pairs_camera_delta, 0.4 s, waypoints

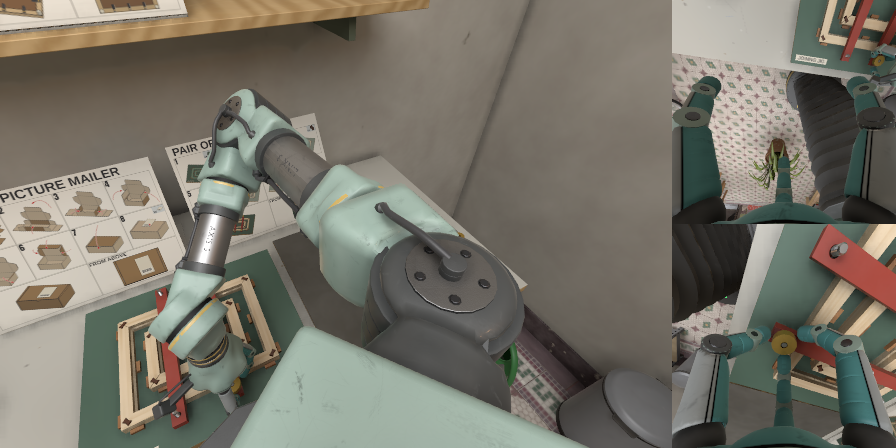R -191 294 577, 0 71 70, -40 -64 65, 36, tips 0 -26 146, 22 13 147, -22 13 146. L -417 233 246, 0 72 70, 42 -63 65, 142, tips 0 82 147, 71 -41 147, -71 -41 147. Base. Head -65 44. Camera 685, 0 -72 -70

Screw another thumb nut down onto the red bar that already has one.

R: position x=+0 y=+0 z=+0 rotation rx=-0.1 ry=+0.2 rz=+0.1 grip=-6 thumb thumb_x=+0 thumb_y=+4 thumb_z=+0 index index_x=-4 index_y=-2 index_z=-1 middle middle_x=+3 middle_y=-1 middle_z=+0 | L: position x=+0 y=+0 z=+0 | base forward=+0 left=+0 turn_left=+0.0
